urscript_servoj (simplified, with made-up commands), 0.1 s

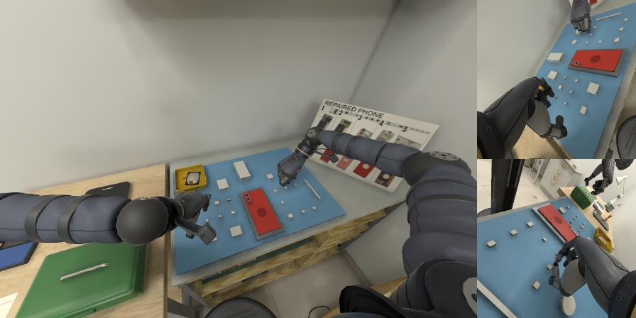R joints 77 58 -93 75 127 -79 -101, 493 -323 922, -2 4 -100, -33 94 5, 3, tips 18 33 106, 19 59 108, 7 44 67, -10 41 60, -21 40 54. L joints 86 36 -94 141 47 -79 78, 369 32 1014, 0 0 -100, -86 51 0, 28, tips 16 -17 107, 16 -77 107, 6 -43 74, -10 -40 66, -21 -39 60. Torso joints 741. Base. Camera 131 -20 1459, 71 -18 -68, -24 -97 0
right: servoj([1.3431, 1.0183, -1.6316, 1.3137, 2.2249, -1.3809, -1.7702])
right: rq_move(246)
right: set_thumb([0.018, 0.033, 0.106])
right: set_index([0.019, 0.059, 0.108])
right: set_middle([0.007, 0.044, 0.067])
right: set_ring([-0.010, 0.041, 0.060])
right: set_little([-0.021, 0.040, 0.054])
left: servoj([1.5036, 0.6331, -1.6470, 2.4562, 0.8181, -1.3738, 1.3630])
left: rq_move(180)
left: set_thumb([0.016, -0.017, 0.107])
left: set_index([0.016, -0.077, 0.107])
left: set_middle([0.006, -0.043, 0.074])
left: set_ring([-0.010, -0.040, 0.066])
left: set_little([-0.021, -0.039, 0.060])
set_torso([0.741])
set_base([0.000, 0.000, 0.0000])

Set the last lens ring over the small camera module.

right: servoj([1.3664, 1.0217, -1.6453, 1.3190, 2.2341, -1.3876, -1.7625])
right: rq_move(255)
right: set_thumb([0.018, 0.036, 0.105])
right: set_index([0.019, 0.056, 0.106])
right: set_middle([0.007, 0.044, 0.068])
left: servoj([1.5055, 0.6331, -1.6453, 2.4565, 0.8212, -1.3744, 1.3627])
left: rq_move(181)
left: set_thumb([0.016, -0.017, 0.106])
left: set_index([0.016, -0.076, 0.107])
left: set_middle([0.006, -0.044, 0.074])
left: set_ring([-0.010, -0.041, 0.065])
set_base([0.000, 0.000, -0.0001])
